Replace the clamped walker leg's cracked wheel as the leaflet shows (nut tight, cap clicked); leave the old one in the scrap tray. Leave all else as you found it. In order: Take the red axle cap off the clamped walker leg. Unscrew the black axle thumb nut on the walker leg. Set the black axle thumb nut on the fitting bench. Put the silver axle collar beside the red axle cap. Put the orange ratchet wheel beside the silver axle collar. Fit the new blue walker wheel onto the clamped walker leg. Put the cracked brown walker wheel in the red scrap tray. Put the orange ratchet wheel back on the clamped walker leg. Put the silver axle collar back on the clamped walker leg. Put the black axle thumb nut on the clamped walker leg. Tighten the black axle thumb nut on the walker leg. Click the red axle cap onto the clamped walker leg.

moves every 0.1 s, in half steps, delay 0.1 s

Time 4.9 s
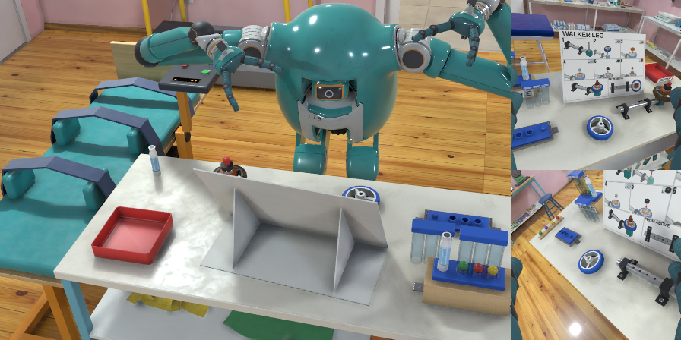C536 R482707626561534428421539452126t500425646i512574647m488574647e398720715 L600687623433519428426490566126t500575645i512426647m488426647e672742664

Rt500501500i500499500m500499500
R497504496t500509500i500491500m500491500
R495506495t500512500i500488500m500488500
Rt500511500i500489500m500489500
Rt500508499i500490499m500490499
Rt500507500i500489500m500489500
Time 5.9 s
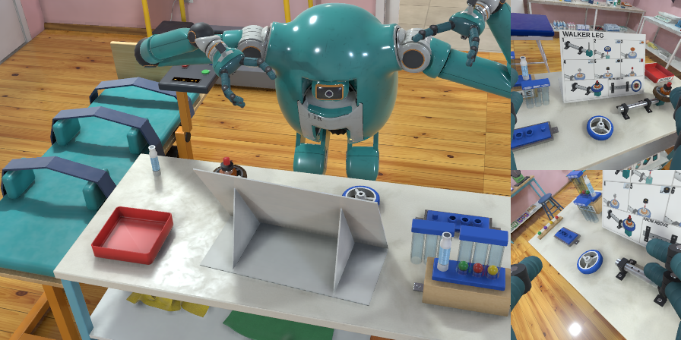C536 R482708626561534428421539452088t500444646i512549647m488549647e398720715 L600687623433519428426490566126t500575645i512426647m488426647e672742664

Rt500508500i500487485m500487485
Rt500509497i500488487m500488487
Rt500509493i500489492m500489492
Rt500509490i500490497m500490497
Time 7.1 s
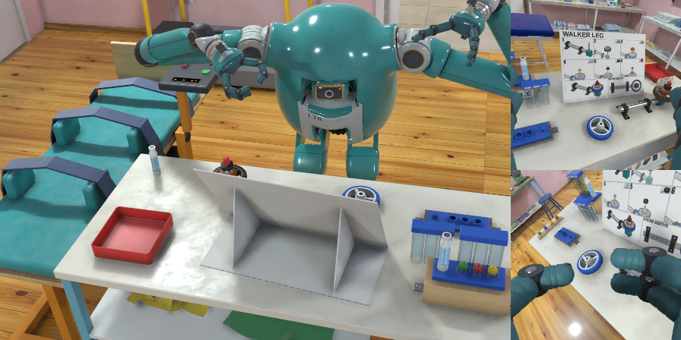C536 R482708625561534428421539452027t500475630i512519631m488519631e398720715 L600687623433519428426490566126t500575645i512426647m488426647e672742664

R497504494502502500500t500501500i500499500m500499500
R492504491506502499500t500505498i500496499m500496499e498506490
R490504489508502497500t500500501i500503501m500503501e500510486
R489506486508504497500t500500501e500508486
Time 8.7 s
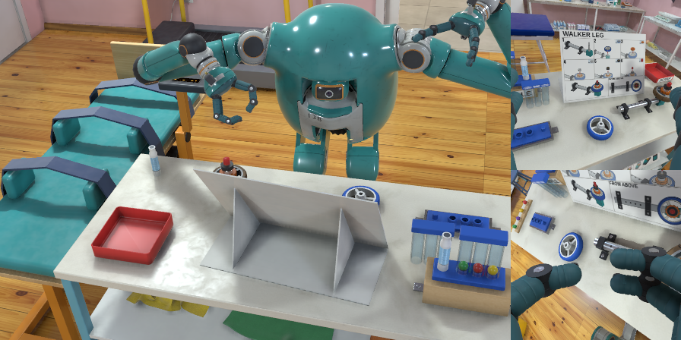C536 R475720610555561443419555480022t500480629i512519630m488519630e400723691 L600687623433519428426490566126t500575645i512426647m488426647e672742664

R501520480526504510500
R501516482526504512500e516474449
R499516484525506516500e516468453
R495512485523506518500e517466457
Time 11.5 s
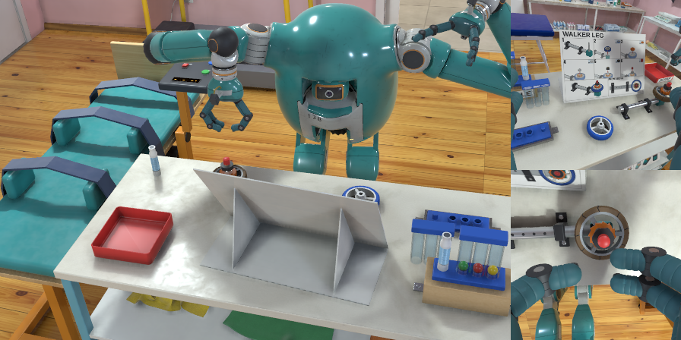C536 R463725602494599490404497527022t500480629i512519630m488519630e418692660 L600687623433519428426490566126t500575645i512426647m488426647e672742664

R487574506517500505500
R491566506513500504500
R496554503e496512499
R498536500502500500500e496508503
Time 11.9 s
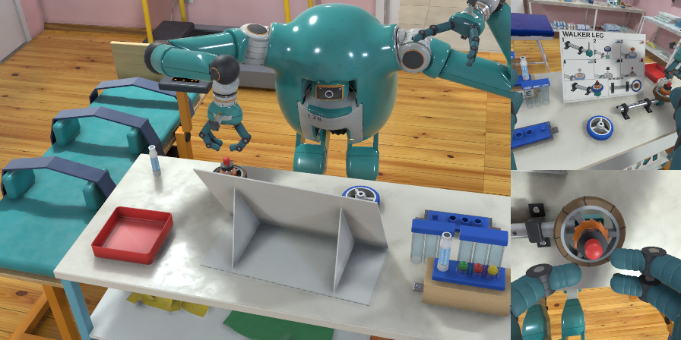C536 R460741604491600502404490527022t500480629i512519630m488519630e418698658 L600687623433519428426490566126t500575645i512426647m488426647e672742664

R498516500
hold
hold
hold
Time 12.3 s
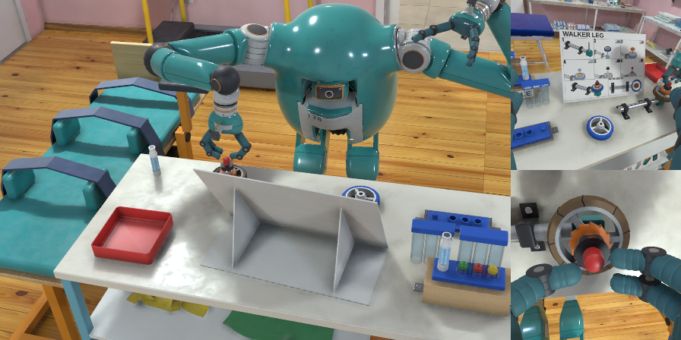C536 R460746604491600503404490527022t500480629i512519630m488519630e417699658 L600687623433519428426490566126t500575645i512426647m488426647e672742664

R500512500
R500522498
R500522498
R500516500
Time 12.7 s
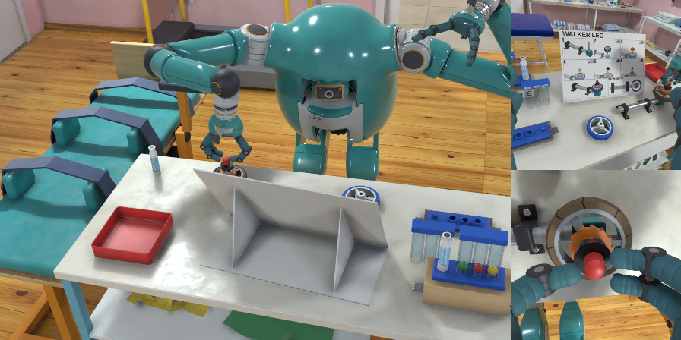C536 R460749603491600503404490527022t500480629i512519630m488519630e417700658 L600687623433519428426490566126t500575645i512426647m488426647e672742664

R500510502
hold
hold
Rt500505500i500496500m500496500
Rt500506500i500495500m500495500
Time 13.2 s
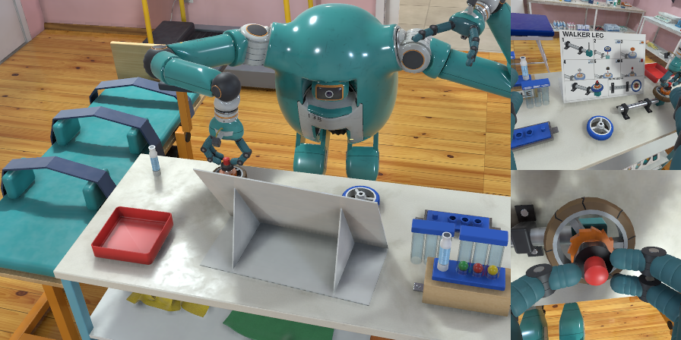C536 R460751604491600503404490527022t500480629i512519630m488519630e417701658 L600687623433519428426490566126t500575645i512426647m488426647e672742664

Ri500495500m500495500
Rt500499500i500495500m500495500
Ri500495500m500495500
Ri500495500m500495500
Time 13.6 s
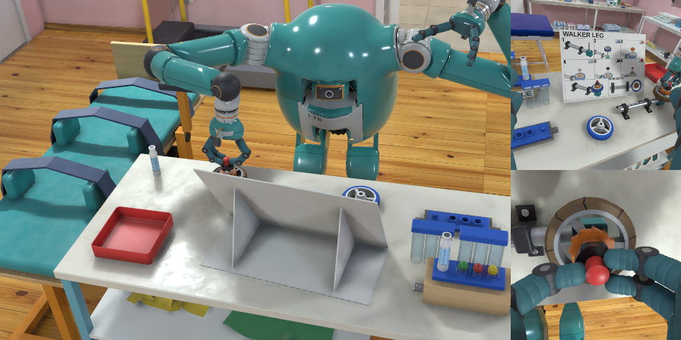C536 R460750604491600503404490527013t500484630i512514631m488514631e417701658 L600687623433519428426490566126t500575645i512426647m488426647e672742664

Ri500495500m500495500
Ri500501500m500495500
Rt500505498i500497498m500498498
Rt500513493i500492494m500493494
Rt500515491i500488493m500490493
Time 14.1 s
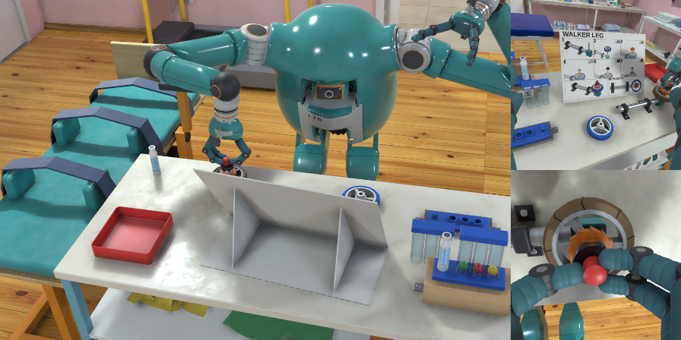C536 R460750604491600503404490527010t500483629i512510631m488509631e417701658 L600687623433519428426490566126t500575645i512426647m488426647e672742664

hold
Rt500514492i500487493m500488493
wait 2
R500496498
R500490498
R500488498t500515491
R502488500t500517489i500485491m500486491
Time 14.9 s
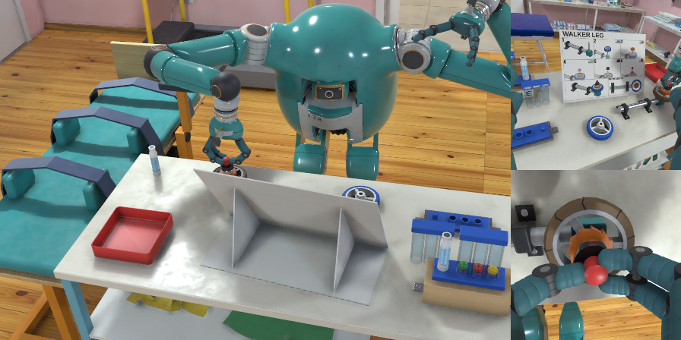C536 R460749603491600503404490527009t500484630i512510631m488509631e417701658 L600687623433519428426490566126t500575645i512426647m488426647e672742664

R500494500t500515491i500487492m500488492
R500496500t500514491
R500496500
R500494500
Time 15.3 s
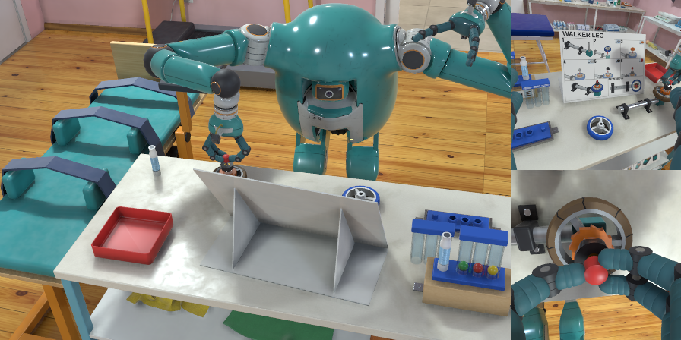C536 R460748603491600503404490527009t500484630i512510631m488509631e417700658 L600687623433519428426490566126t500575645i512426647m488426647e672742664

R500490500
R500484500
R500480500
R500480500
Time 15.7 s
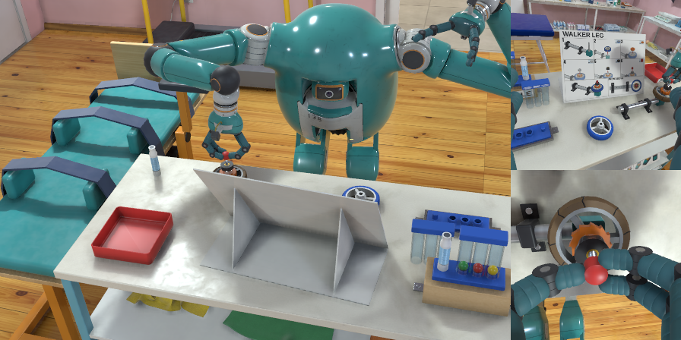C536 R460745603491600503404490527009t500484630i512510631m488509631e417700658 L600687623433519428426490566126t500575645i512426647m488426647e672742664

R500488500
R500496500
hold
hold
R485502519
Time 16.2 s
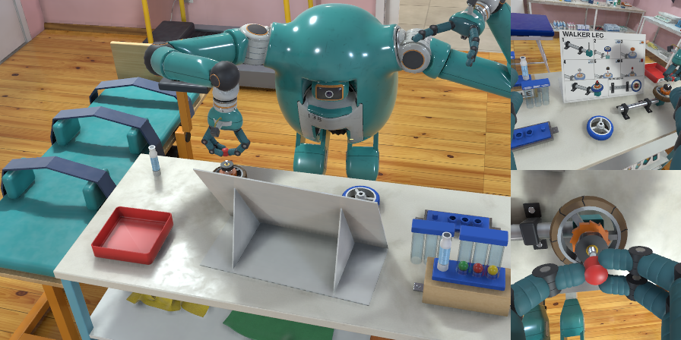C536 R460743603491600503404490527009t500484630i512510631m488509631e418699658 L600687623433519428426490566126t500575645i512426647m488426647e672742664

R468502538
R453502557
R443502568
R439506573
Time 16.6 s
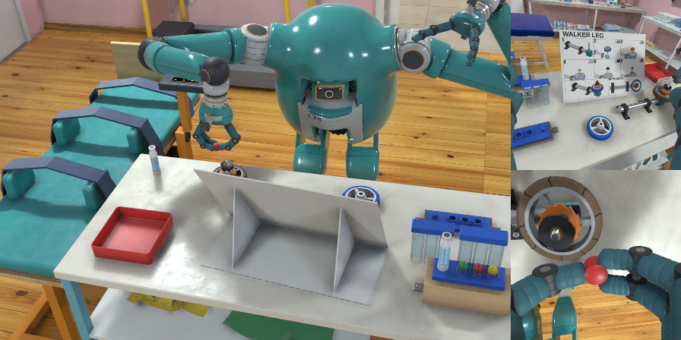C536 R452743613491600502404490527009t500484630i512510631m488509631e412698666 L600687623433519428426490566126t500575645i512426647m488426647e672742664

R439512573
R443526568
R449544559
R463568543
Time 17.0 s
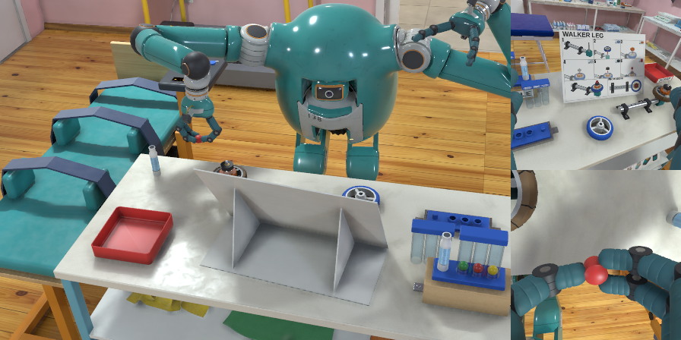C536 R439748628491600502404490527009t500484630i512510631m488509631e404697686 L600687623433519428426490567126t500575645i512426647m488426647e672742664

R478584526
R492592512e496508511
R499590504t500515491m500487492
R500574500t500517489i500485490m500486490
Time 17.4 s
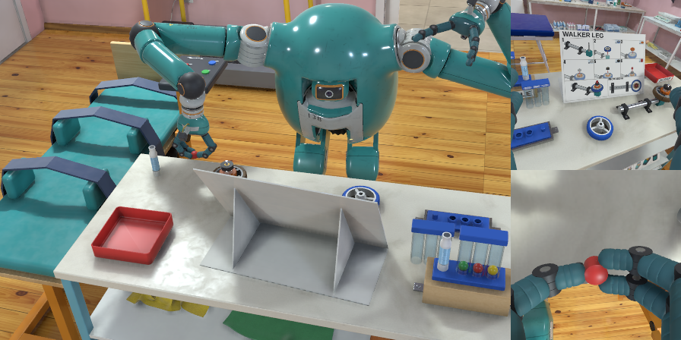C536 R434767633491600503404490527009t500484630i512510631m488509631e402698695 L600687623433519428426490566126t500575645i512426647m488426647e672742664

R500558500t500518488i500483489m500484489
R500538500i500484489m500485489
R500524500t500512493i500489493m500489493
R500512500t500504498i500496498m500496498
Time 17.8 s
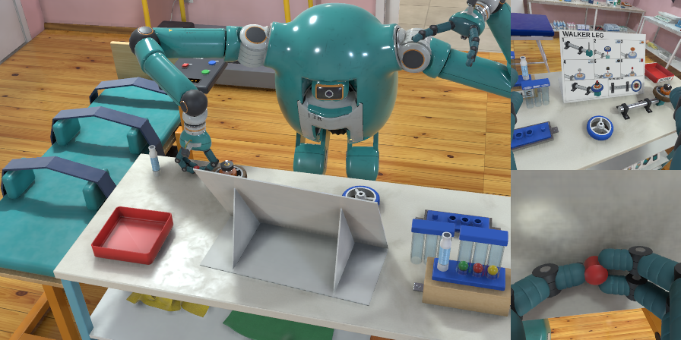C536 R434778633491600503404490527008t500484630i512510631m488509631e401702693 L600687623433519428426490566126t500575645i512426647m488426647e672742664

Rt500499500i500501500m500501500
Rt500498500i500502500m500502500
Rt500496500i500504500m500504500
Rt500496500i500505500m500505500
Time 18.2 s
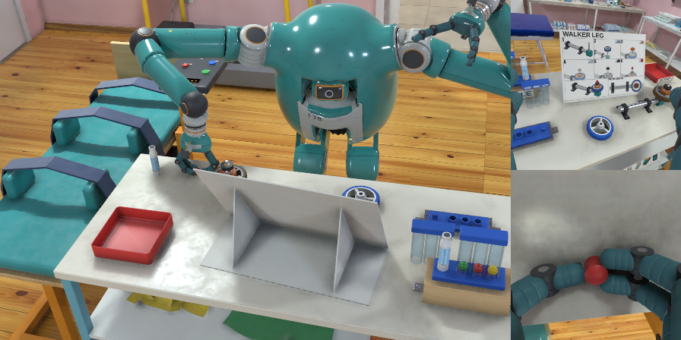C536 R434779633491600503404490527012t500483630i512512631m488511631e401702693 L600687623433519428426490566126t500575645i512426647m488426647e672742664

Rt500495500i500507500m500509500
Rt500498500m500506500
Rt500500499
Rt500501500
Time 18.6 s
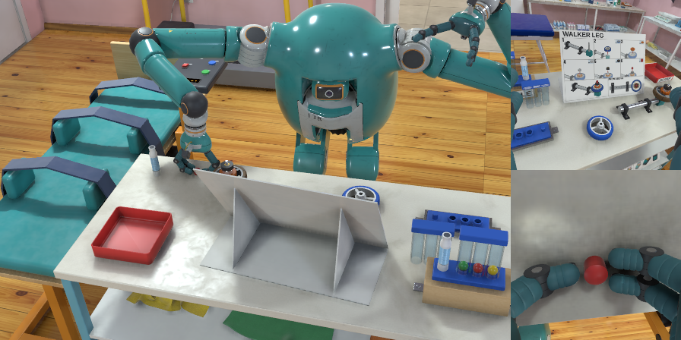C536 R434779633491600503404490527023t500478630i512518631m488518631e401702693 L600687623433519428426490566126t500575645i512426647m488426647e672742664

Rt500502500i500500499
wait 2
R500474500498524502500t500492500i500508500m500508499
R500444500494552503500t500491500i500509500m500509499
R500420498492576503500
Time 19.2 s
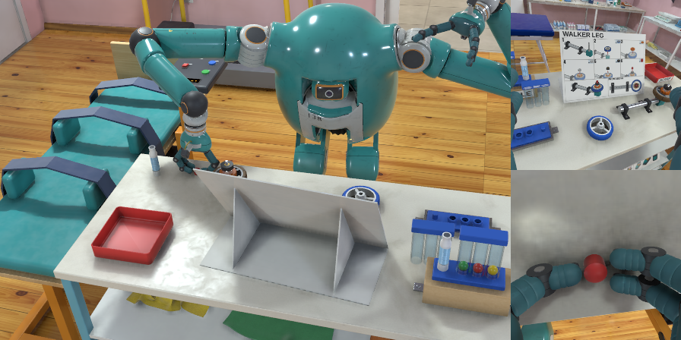C536 R434777633490599503406490534024t500479629i512520630m488520631e401702693 L600687623433519428426490566126t500575645i512426647m488426647e672742664

R502408498490592502500m500504500
R505406495490600502500
R509414490490604502500
R515430481490604502500
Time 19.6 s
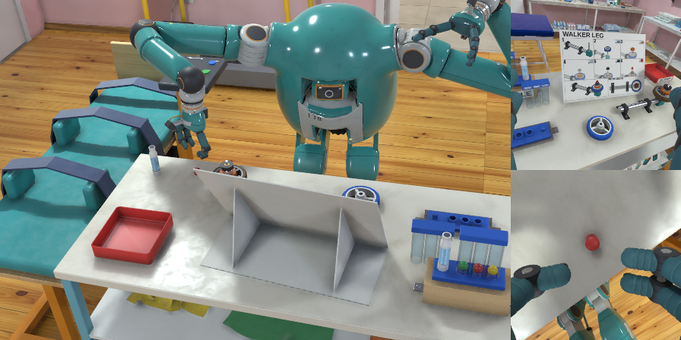C536 R435758633491600502447493585039t500471629i512527630m488527630e402697695 L600687623433519428426490566126t500575645i512426647m488426647e672742664

R520446474492604501500e508490464
R529462465492604499500e510494454
R535476458492604499500e513496447
R539488453492604499500
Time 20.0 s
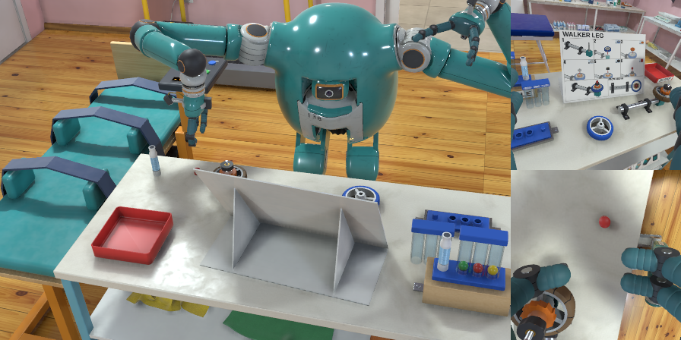C536 R440745627493600502524500597039t500471629i512527630m488527630e404695688 L600687623433519428426490566126t500575645i512426647m488426647e672742664

R540492449492604499500
R540494449491606497500
R540494451493606497500
R542494450493604497500
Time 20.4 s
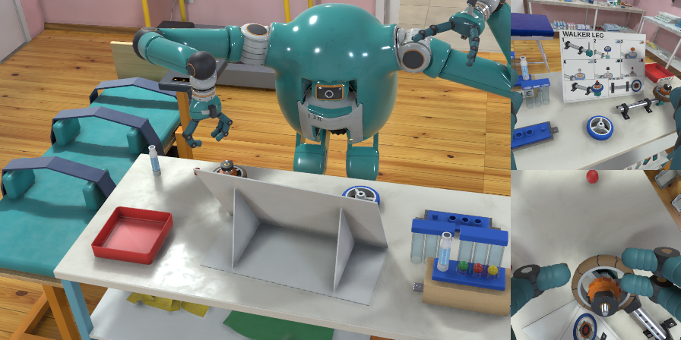C536 R449743616496600502586503551039t500471629i512527630m488527630e408696675 L600687623433519428426490566126t500575645i512426647m488426647e672742664

R542498450495602497500e527492453
R537510455495592497500
R529524465498574498500
R515544481498544498500
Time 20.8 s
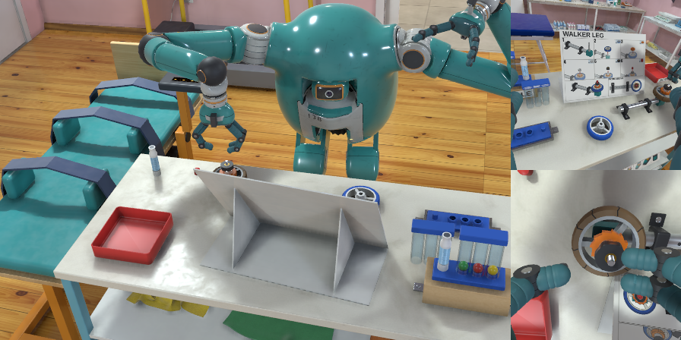C536 R458743606499600501597501477039t500471629i512527630m488527630e414695665 L600687623433519428426490566126t500575645i512426647m488426647e672742664

R505556495
R500548500
R500530500t500507500i500496500m500496500
R500514500500500500500t500508500i500495500m500495500
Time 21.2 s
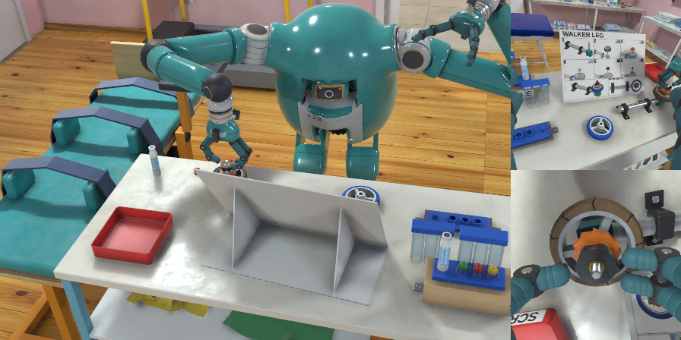C536 R460753603500600500591500459039t500471629i512527630m488527630e414699662 L600687623433519428426490566126t500575645i512426647m488426647e672742664

Rt500506500
Rt500498500i500495500m500495500
Ri500495500m500495500
Ri500499500m500501500
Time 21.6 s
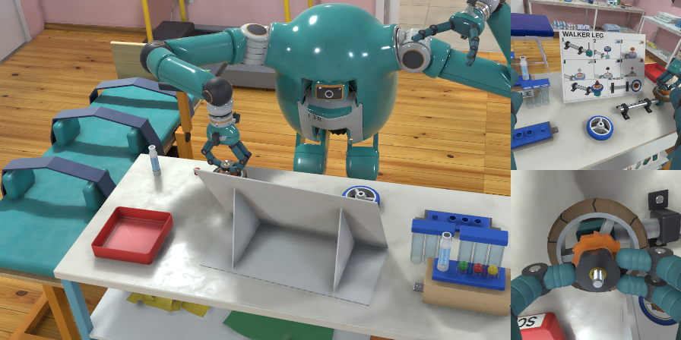C536 R460754603500600500591500459030t500476630i512523631m488523630e414700662 L600687623433519428426490566126t500575645i512426647m488426647e672742664

Rt500507497i500496498m500496498
Rt500515493i500490495m500490495
Rt500519489i500485492m500485492
Rt500517490
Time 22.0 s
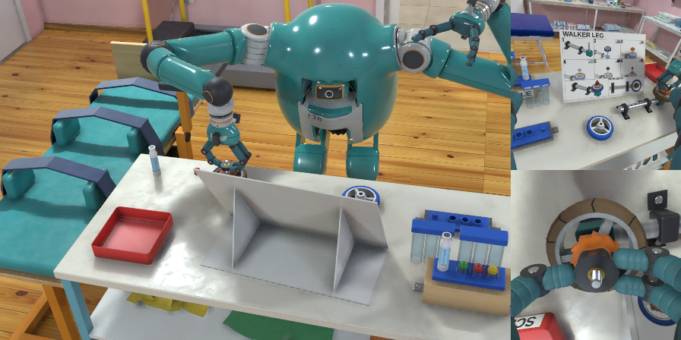C536 R460755603500600500591500459027t500477629i512521630m488521630e414700662 L600687623433519428426490566126t500575645i512426647m488426647e672742664

Rt500518491i500483492m500483492
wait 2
Rt500518490
hold
R502498500500474500500
R502500500500428498500
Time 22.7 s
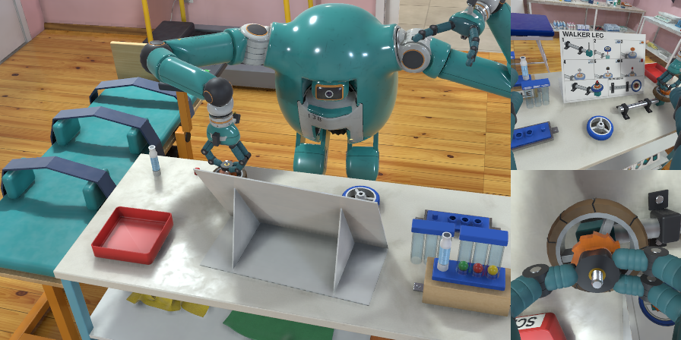C536 R460755603500600500591500459026t500478629i512520630m488520630e414700662 L600687623433519428426490566126t500575645i512426647m488426647e672742664

R502500502502396498500
R502500502502386500500e500500500
R502500502502384500500
R502500502502386498500
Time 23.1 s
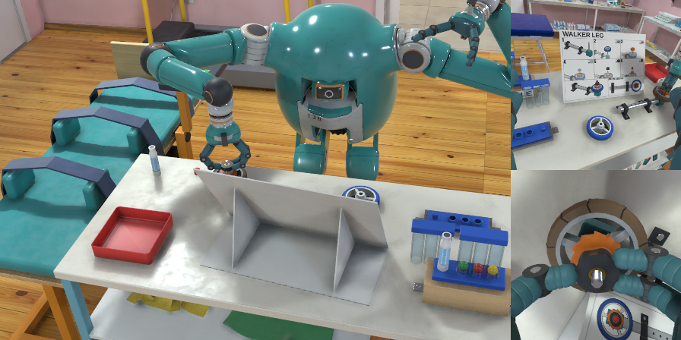C536 R460755603500600500597500525026t500478629i512520630m488520630e414701662 L600687623433519428426490566126t500575645i512426647m488426647e672742664

R502500502502386498500
R502500502500386500500
R500500502502386500500
R500500502502386500500
